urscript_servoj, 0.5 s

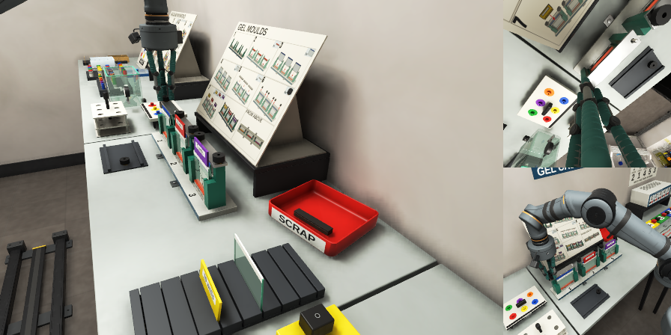R joints -22 -11 51 61 -23 81 15, 604 315 135, 0 0 -100, -10 -99 0, 23. Torso joints 751. Base. Camera 410 -656 399, 40 79 -47, 90 -44 2
servoj([-0.3868, -0.1849, 0.8847, 1.0607, -0.4069, 1.4182, 0.2704])
rq_move(209)
set_torso([0.751])
set_base([0.000, 0.000, 0.0000])

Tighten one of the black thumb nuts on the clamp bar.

servoj([-0.4526, -0.0976, 0.8786, 1.0748, -0.4016, 1.4085, 1.4200])
rq_move(226)
